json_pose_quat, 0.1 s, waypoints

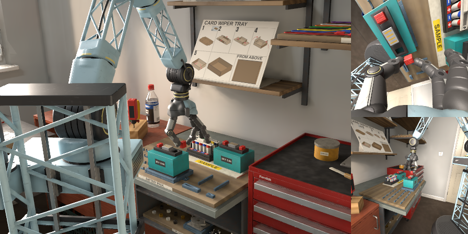R 592 -177 1036, 0 -1 -100, 49 -87 1, 22, tips 0 -25 175, 30 95 176, 0 21 178, -30 94 177. Base. Camera -934 -416 1633, 94 16 -31, 16 -99 -4
{"arm": {"position": [0.592, -0.177, 1.036], "rotation": [0.004, 0.967, 0.254, 0.000], "gripper": 0.022, "thumb": [0.000, -0.025, 0.175], "index": [0.030, 0.095, 0.176], "middle": [0.000, 0.021, 0.178], "ring": [-0.030, 0.094, 0.177]}, "base": [0.000, 0.000, 0.000]}

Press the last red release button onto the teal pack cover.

{"arm": {"position": [0.589, -0.145, 1.029], "rotation": [0.000, 0.974, 0.225, -0.002], "gripper": 0.009, "thumb": [0.000, -0.013, 0.171], "middle": [0.000, 0.002, 0.170]}}
